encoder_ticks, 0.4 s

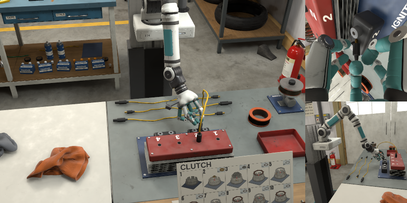R joints -3 49 111 138 31 84, 689 115 97, 64 37 -68, -70 65 -30, 35, tips 0 -31 146, 26 -8 108, 15 20 147, 12 -17 93, -23 -7 147. Torso joints 784. Base. Camera 1893 -266 1164, -79 11 -61, 14 99 0
2018,2603,3310,3620,2396,3007,35,0,-31,146,26,-8,108,15,20,147,12,-17,93,-23,-7,147,784,0,0,2048

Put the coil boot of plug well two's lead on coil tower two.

2008,2636,3273,3630,2391,3006,35,0,-31,146,26,-8,108,14,20,147,12,-17,93,-23,-7,146,784,0,0,2048
